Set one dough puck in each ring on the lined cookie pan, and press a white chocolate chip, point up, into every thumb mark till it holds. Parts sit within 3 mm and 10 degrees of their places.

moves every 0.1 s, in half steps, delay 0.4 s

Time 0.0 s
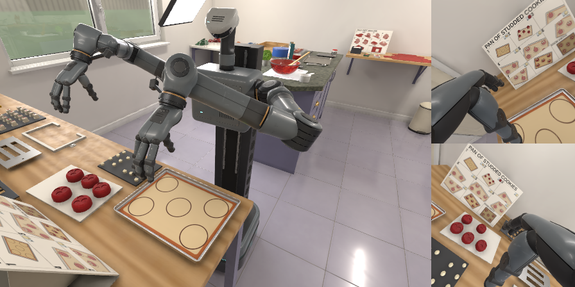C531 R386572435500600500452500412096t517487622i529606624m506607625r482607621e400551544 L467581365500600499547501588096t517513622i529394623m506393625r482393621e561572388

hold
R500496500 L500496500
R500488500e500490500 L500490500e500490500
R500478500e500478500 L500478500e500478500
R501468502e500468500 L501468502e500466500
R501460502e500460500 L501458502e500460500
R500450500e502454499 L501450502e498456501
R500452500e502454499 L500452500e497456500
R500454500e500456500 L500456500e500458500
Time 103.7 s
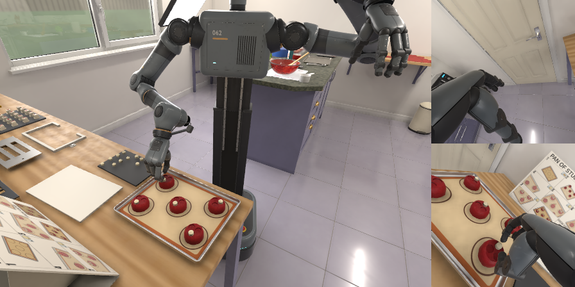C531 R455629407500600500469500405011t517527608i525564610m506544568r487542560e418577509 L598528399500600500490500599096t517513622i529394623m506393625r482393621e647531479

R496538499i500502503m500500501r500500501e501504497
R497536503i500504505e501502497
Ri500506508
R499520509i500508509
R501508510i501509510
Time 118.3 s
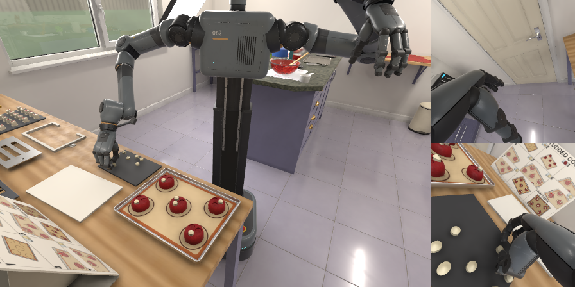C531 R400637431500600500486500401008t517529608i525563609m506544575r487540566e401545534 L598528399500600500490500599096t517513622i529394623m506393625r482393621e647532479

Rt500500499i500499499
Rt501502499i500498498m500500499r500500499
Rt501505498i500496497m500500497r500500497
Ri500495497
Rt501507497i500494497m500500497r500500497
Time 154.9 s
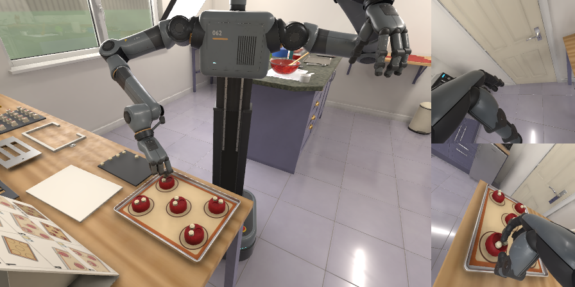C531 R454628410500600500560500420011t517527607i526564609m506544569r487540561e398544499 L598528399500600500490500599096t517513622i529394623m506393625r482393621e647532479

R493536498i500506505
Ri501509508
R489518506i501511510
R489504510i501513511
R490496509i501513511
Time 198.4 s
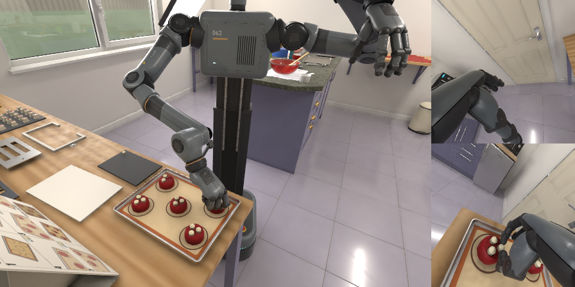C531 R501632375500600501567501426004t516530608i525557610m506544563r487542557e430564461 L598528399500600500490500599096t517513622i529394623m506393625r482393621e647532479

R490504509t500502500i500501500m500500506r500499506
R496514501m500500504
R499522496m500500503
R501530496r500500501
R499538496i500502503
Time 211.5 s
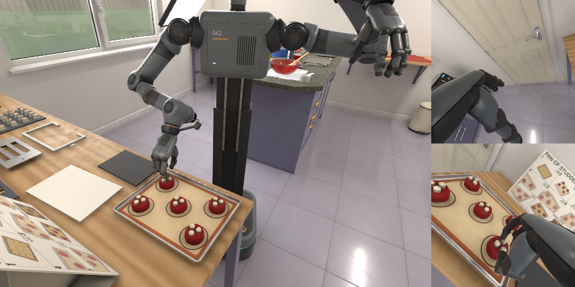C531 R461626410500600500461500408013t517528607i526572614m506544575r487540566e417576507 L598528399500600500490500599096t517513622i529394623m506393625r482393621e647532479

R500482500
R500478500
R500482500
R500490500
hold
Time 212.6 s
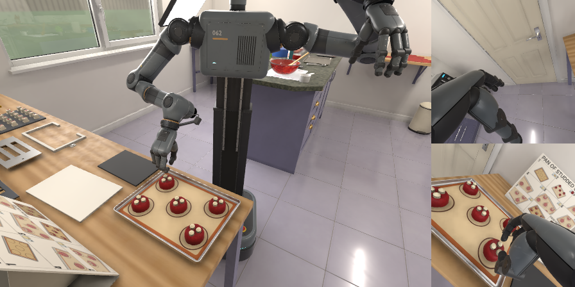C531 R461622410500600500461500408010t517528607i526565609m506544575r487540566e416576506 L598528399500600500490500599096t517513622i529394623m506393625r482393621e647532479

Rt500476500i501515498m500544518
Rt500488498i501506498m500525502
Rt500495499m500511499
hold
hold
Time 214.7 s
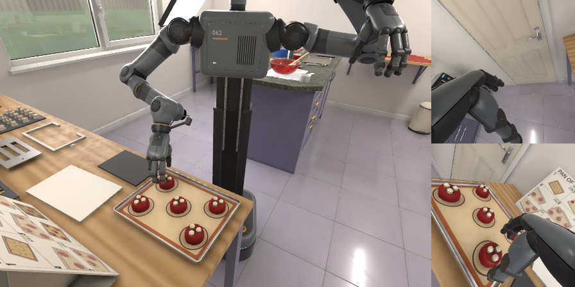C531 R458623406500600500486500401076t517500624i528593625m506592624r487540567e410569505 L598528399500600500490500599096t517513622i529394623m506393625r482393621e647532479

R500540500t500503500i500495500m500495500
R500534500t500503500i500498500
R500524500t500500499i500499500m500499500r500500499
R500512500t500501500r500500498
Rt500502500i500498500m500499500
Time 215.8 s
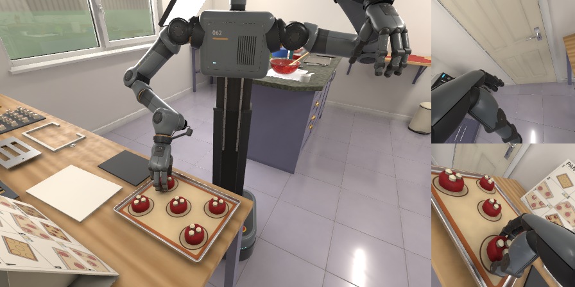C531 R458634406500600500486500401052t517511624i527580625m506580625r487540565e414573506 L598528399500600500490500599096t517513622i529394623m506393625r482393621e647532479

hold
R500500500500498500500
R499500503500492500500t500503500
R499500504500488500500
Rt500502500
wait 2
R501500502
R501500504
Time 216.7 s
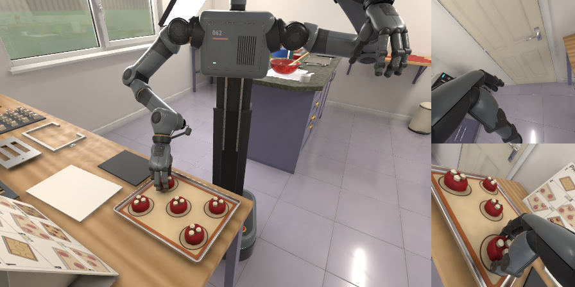C531 R458634406500600500491500400050t517512624i526579625m506579625r487540564e413572506 L598528399500600500490500599096t517513622i529394623m506393625r482393621e647532479

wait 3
Rt500501500i500499500
Rt500499500i500500501
Ri500501500m500501500
Rt500498500i500502500m500502500
Rt500497500i500503499m500503500
Rt500497500i500503500m500504500
Rt500492500i501509500m500509500r500500501
R500500500t500492500i501510500m500510500r500500502
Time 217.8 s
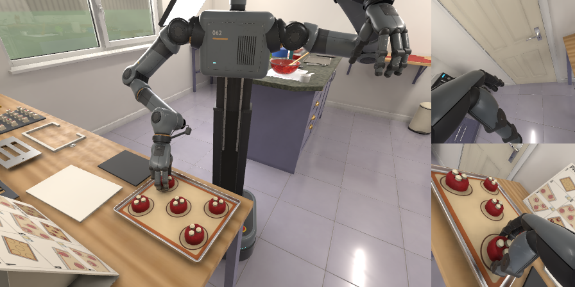C531 R458634407500600500491500400052t517511624i527580625m506580625r487540564e412571507 L598528399500600500490500599096t517513622i529394623m506393625r482393621e647532479

hold
hold
hold
hold
hold
hold
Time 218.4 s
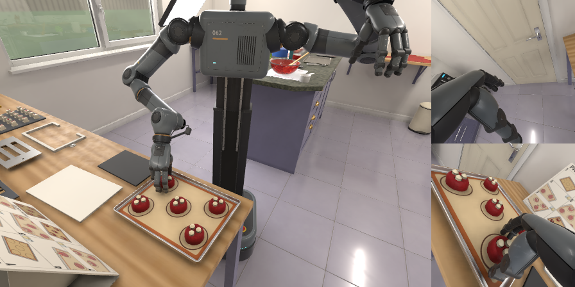C531 R458634407500600500491500400072t517503624i528591625m506591625r487540566e412571507 L598528399500600500490500599096t517513622i529394623m506393625r482393621e647532479

hold
R500498500
R500494500
R500488500
R500476500
R500464500e485482494
R500460500
R498460501
R498470501
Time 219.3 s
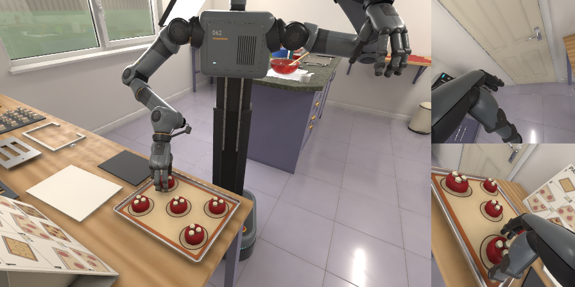C531 R458632407500600500491500400074t517502624i528592625m506592625r487540566e412571507 L598528399500600500490500599096t517513622i529394623m506393625r482393621e647532479

R500484500
hold
hold
hold
R507492496
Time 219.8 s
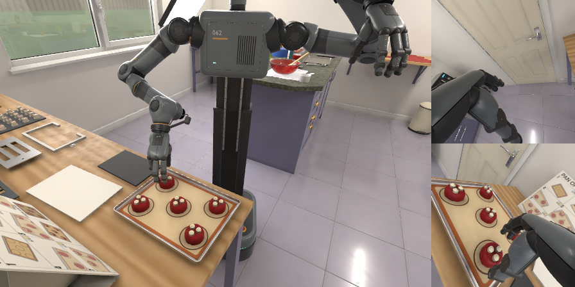C531 R458623407500600500491500400074t517502624i528592625m506592625r487540566e409567506 L598528399500600500490500599096t517513622i529394623m506393625r482393621e647532479

R516484491500498500500
R532486481
R547492470500496500500
R563496460500494500500
R575498452500494500500
R581500450500494500500
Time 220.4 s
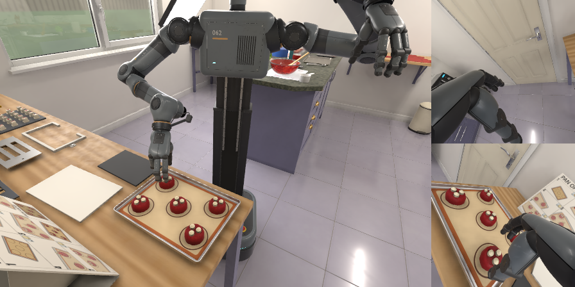C531 R460621405500600500492500400074t517502624i528592625m506592625r487540566e409567504 L598528399500600500490500599096t517513622i529394623m506393625r482393621e647532479

R582500450500494500500
R581498450500494500500e553512430
R579498451498494501500e553506432
R575500452498494501500e554504440
R570502456499494498500e552502447
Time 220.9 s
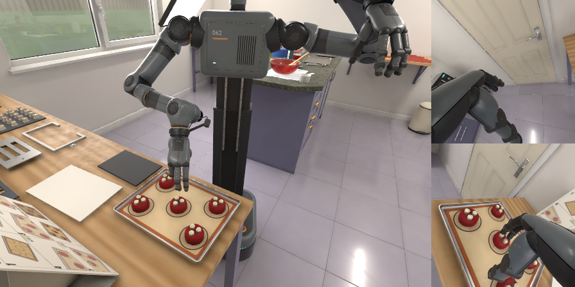C531 R479620393500600500497500400074t517502624i528592625m506592625r487540566e420574489 L598528399501600500490500599096t517513622i529394623m506393625r482393621e647531479

R556506465499494498500
R541512476
R521512487
R507512496
hold
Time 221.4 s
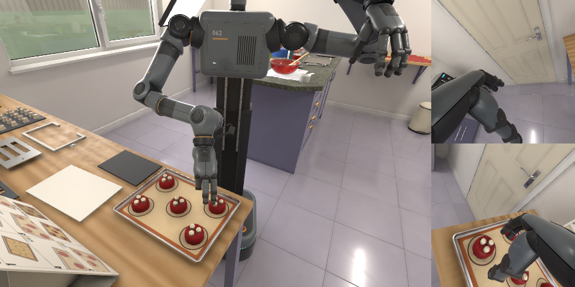C531 R499621380500600501502501400074t517502624i528592625m506592625r487540566e434576472 L598528399500600500490500599096t517513622i529394623m506393625r482393621e647532479

hold
hold
hold
R501514502t500503500i500498500m500497500
R501530504t500508500i499492500m500492500
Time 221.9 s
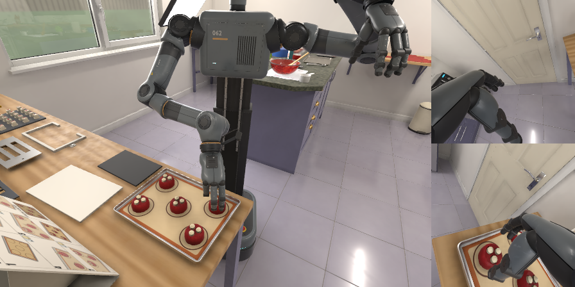C531 R503623378500600500503500400074t517502624i528592625m506592625r487540566e439577468 L598528399500600500490500599096t517513622i529394623m506393625r482393621e647532479

R502540506t500512500i499489500m500488500
R501540504t500502500i500499500m500499500
R501534502t500502500i500501500m500499500r500500499
R500524500t500503500i500496500m500497500r500500501
R500512500t500504500i500496500r500500501
R500504500t500503500i500496500
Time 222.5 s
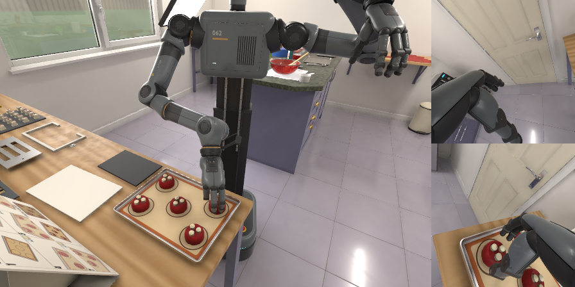C531 R503629379500600500503500400059t517509624i527585625m506584625r487540566e440578469 L598528399500600500490500599096t517513622i529394623m506393625r482393621e647532479

Ri500500499r500500499
Rr500500498
Rt500502500i500499500m500499500
hold
Rr500500499
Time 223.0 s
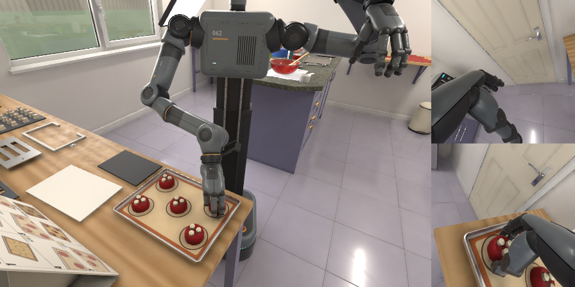C531 R503634379500600500503500400052t517513624i527582624m506580625r487540566e442579470 L598528399500600500490500599096t517513622i529394623m506393625r482393621e647532479

Rm500498500
hold
Rt500502500
R498500501500496500500i500499500
R496500499500494500500
R496500499
hold
Rt500502500
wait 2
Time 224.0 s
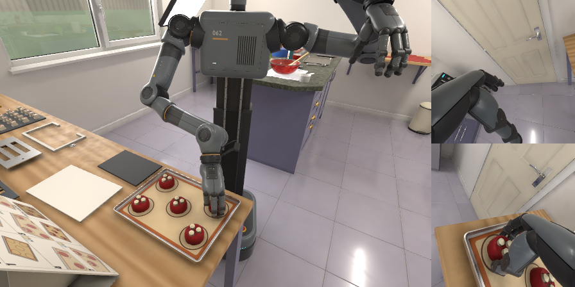C531 R503634379500600500506500400050t517513624i527581625m506579625r487540564e441579470 L598528399500600500490500599096t517513622i529394623m506393625r482393621e647532479

R499500503500498500500
Ri500499500
hold
R501500502
hold
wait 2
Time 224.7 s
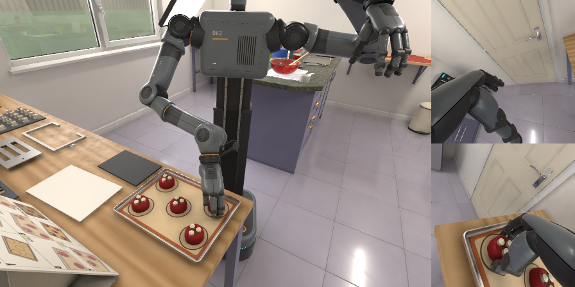C531 R503634379500600500507500400050t517514624i527581625m506579625r487540564e440579471 L598528399500600500490500599096t517513622i529394623m506393625r482393621e647532479

Rt500501500
Rt500499500i500501500m500501500
Rt500498500i500502500m500502500
Rt500497500i500503500m500503500
Rt500497500i500503500m500504500
Rt500492500i501508500m500509500r500500501
Rt500490500i501509500m500510500r500500502
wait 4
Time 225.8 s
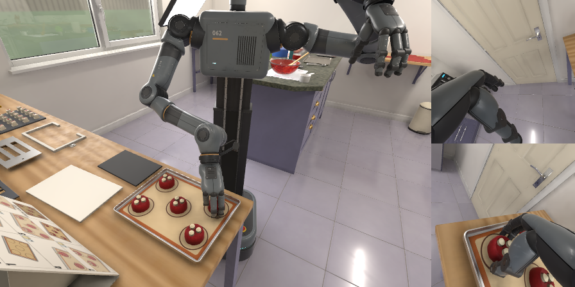C531 R503634379500600500507500400059t517509624i527585625m506585625r487540565e440579471 L598528399500600500490500599096t517513622i529394623m506393625r482393621e647532479

hold
R500498500
R500496500
R500490500
R500482500
R500470500
R498462501e489488491
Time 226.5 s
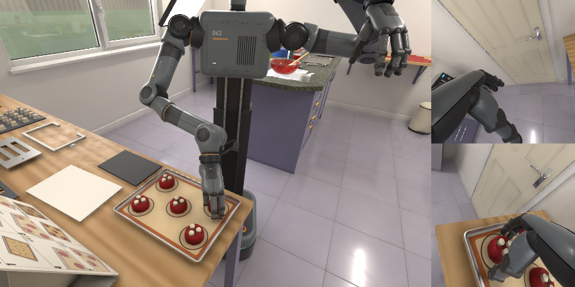C531 R503634379500600500507500400074t516501624i528592625m506592625r487540566e440579471 L598528399500600500490500599096t517513622i529394623m506393625r482393621e647532479

R500458500
R498462501
R500478500
R500492500
hold
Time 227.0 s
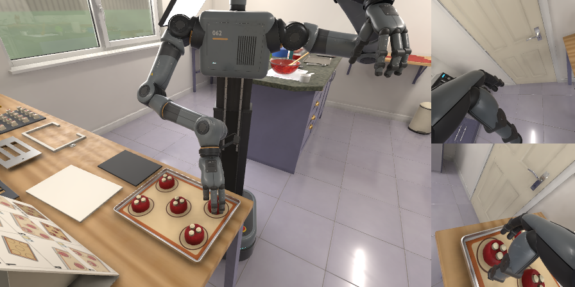C531 R503627379500600500507500400074t516501624i528592625m506592625r487540566e439578470 L598528399500600500490500599096t517513622i529394623m506393625r482393621e647532479

hold
R500478500t500504500i500495500m500495500
R498454501
R495432504t500504500i500495500m500495500
R490420508t500504500i500497500m500497500
R476414516t500501500i500499500m500500499e471476495
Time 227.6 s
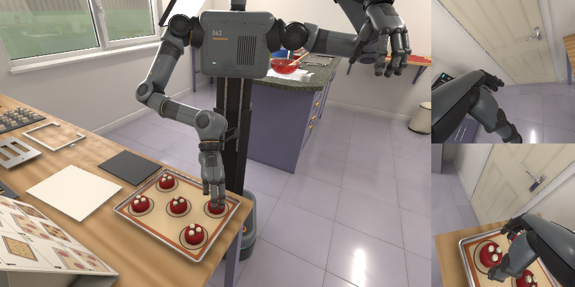C531 R503623379500600500507500400074t516501624i528592625m506592625r487540566e438576469 L598528399500600500490500599096t517513622i529394623m506393625r482393621e647532479

R460418526t500501500i500499500m500499500
R441442538t500501500
R427470547i500499500m500499500
R429488546i500499500m500499500r500500499
R441496538t500501500r500500501
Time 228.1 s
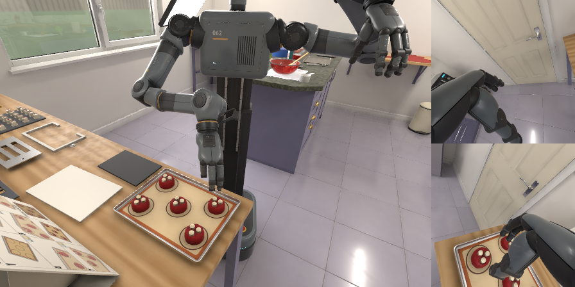C531 R500605381500600500507500400063t517507624i527586625m506586625r487540566e433573467 L598528399500600500490500599096t517513622i529394623m506393625r482393621e647532479

R459502528i500499500m500499500r500501500
R472502518t500501500i500501500m500501500r500500501
R486500509i500501500
hold
hold
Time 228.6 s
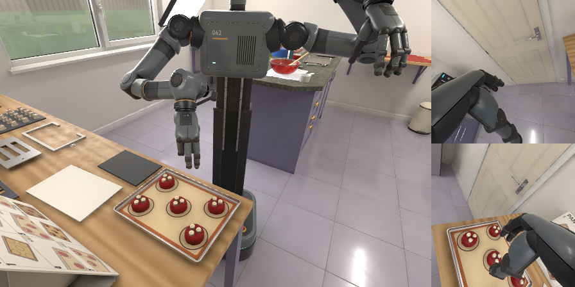C531 R484596392501600500507500400061t517507624i527585625m506585625r487540566e420570479 L598528399500600500490500599096t517513622i529394623m506393625r482393621e647532479

hold
Rm500499500
hold
hold
hold
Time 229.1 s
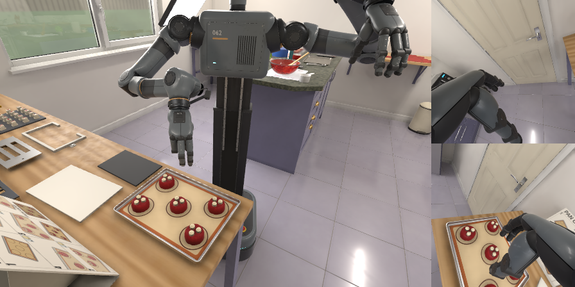C531 R480596394500600500507500400061t517508624i527585625m506586625r487540567e417569483 L598528399500600500490500599096t517513622i529394623m506393625r482393621e647532479

hold
hold
hold
hold
hold
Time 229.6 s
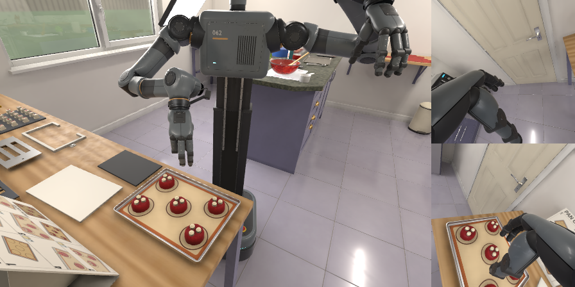C531 R480596394500600500507500400061t517508624i527585625m506585625r487540567e417569483 L598528399500600500490500599096t517513622i529394623m506393625r482393621e647532479

done
